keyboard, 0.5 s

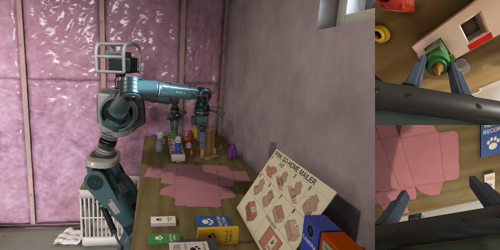R 69 342 1271, 0 100 0, 6 0 -100, 110. L -81 494 2182, 0 100 0, -65 0 -76, 40. Base. Camera 1424, 1 21 98, 100 -4 0

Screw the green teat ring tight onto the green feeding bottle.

L> e19 x11
